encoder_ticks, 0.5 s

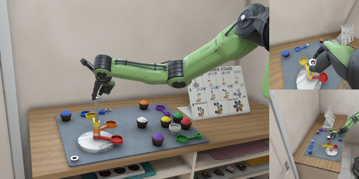R joints 19 47 76 -101 126, 440 -631 243, 29 -30 -91, -72 -70 0, 17, tips 14 23 125, 15 64 125, 7 45 64, -10 42 57. Torso joints 919. Base. Camera 649 457 671, -31 -89 -34, -95 31 5
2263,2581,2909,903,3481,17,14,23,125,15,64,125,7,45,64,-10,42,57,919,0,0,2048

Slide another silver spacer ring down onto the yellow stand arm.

2200,2563,2881,1043,3466,1,15,30,124,16,57,123,7,45,65,-10,42,58,919,0,0,2048
